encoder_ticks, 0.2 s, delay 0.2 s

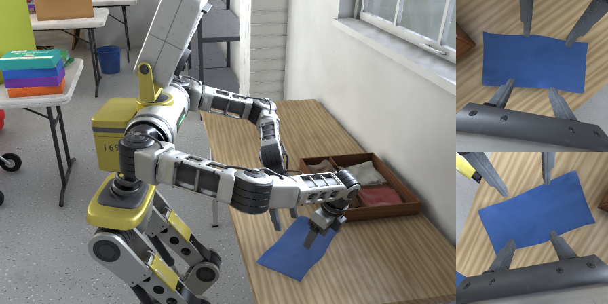R joints 87 24 -103 64 -69 82 -107, 504 -128 64, -26 17 -95, 60 80 -2, 70. L joints 74 12 -90 99 60 -79 51, 422 -56 65, 25 -16 -95, -60 -80 -2, 70. Torso joints 320. Base. Camera 364 -1153 866, -9 88 -47, 99 10 0
3034,2320,874,2772,1262,2976,834,70,2892,2184,1025,3170,2730,1149,2628,70,320,0,0,2048

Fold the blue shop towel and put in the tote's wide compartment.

3012,2273,889,2686,1277,3011,721,70,2872,2165,1025,3169,2678,1146,2729,70,320,0,0,2048
